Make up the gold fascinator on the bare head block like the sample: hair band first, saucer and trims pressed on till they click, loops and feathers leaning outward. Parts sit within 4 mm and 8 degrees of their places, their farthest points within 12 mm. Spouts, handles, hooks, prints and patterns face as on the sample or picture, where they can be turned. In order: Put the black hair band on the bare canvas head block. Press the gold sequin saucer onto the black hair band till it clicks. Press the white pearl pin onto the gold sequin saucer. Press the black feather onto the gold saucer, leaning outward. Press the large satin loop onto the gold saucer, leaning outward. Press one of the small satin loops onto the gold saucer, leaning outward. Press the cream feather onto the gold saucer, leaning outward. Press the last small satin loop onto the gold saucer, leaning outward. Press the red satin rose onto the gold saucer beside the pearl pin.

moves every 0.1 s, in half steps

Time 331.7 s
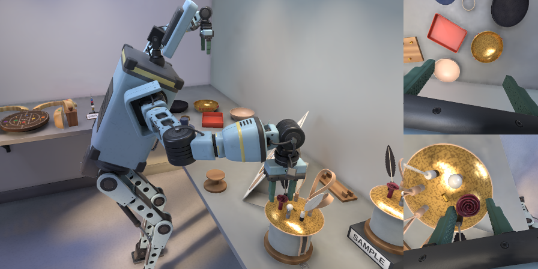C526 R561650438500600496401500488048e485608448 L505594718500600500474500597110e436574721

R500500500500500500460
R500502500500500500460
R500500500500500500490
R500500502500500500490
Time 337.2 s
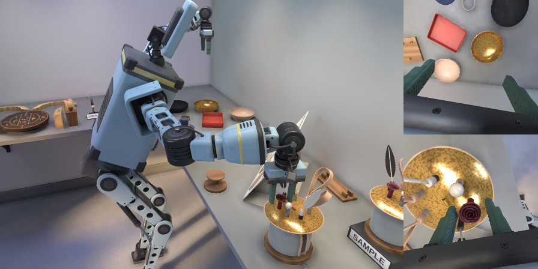C526 R561651437501600499401501487045e485608448 L505594718499600500474500597110e436574721

R506476473495500497500
R510458464489500496500
R514442461481500493500
R521420466474500490500
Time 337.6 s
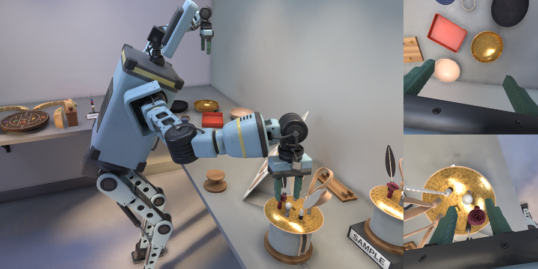C526 R563641429505599489401504487045e487607449 L505594718499600500474500597110e436574721

R526402474470500491534
R534394486474500492500
R540396498483500495500
R548404509e564444546
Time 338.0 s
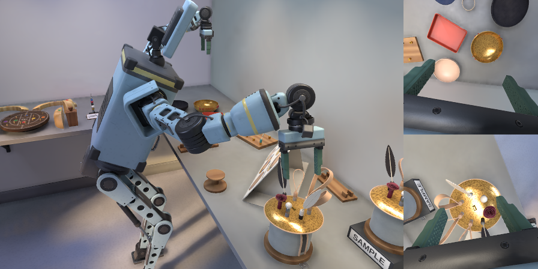C526 R571618428510596474401507486079e495600454 L505594718499600500474500597110e436574721

R551418516e566440556
R540442510e551452551
R522468498e530468534
R501488484
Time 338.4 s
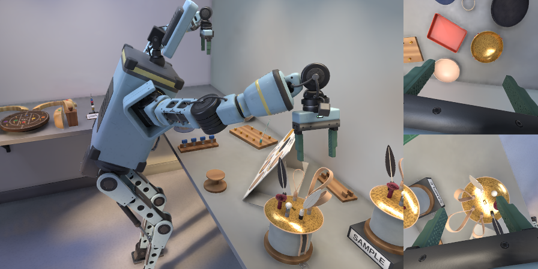C526 R578608429510596474401506486079e507590464 L505594718499600500474500597110e436574721

R488502478
R489506483
hold
R500500500
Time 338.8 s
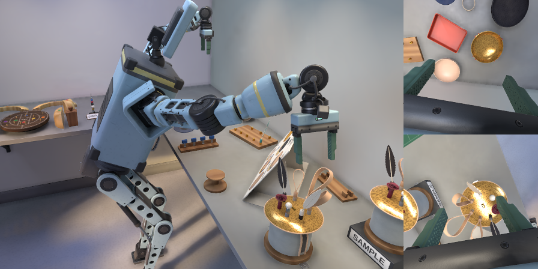C526 R576609426510596474401506486079e505590463 L505594718500600500474500597110e436574721

hold
hold
hold
hold
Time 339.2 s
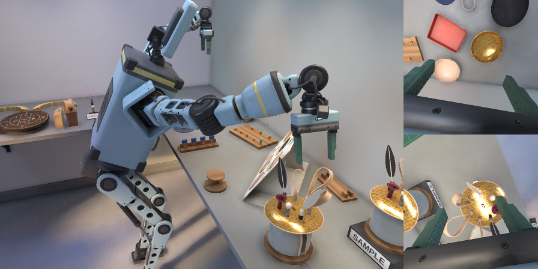C526 R576609426510596474401506486079e505590463 L505594718500600500474500597110e436574721

hold
hold
hold
hold
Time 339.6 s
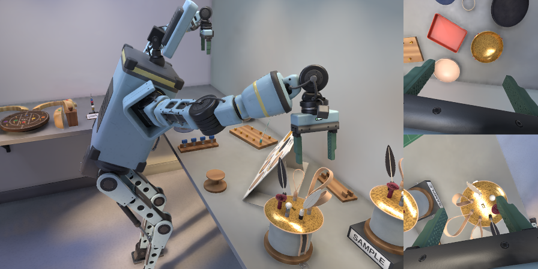C526 R576609426510596474401506486079e505590463 L505594718499600500474500597110e436574721

done
